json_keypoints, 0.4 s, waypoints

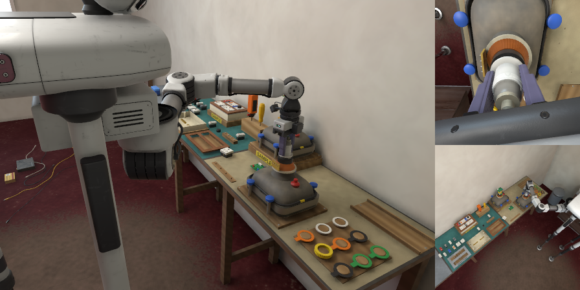R 753 133 991, 0 -2 -100, 97 26 0, 34. Base. Camera 92 -627 1470, 41 80 -43, 89 -45 2
{"arm": {"points": [752.3, 134.7, 1111.3, 726.8, 125.7, 991.4, 778.4, 139.6, 991.3]}, "base": [0.0, 0.0, 0.000]}

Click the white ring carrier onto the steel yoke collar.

{"arm": {"points": [752.4, 134.7, 1110.6, 722.1, 124.4, 990.6, 783.4, 140.9, 990.5]}, "base": [0.0, 0.1, 0.000]}
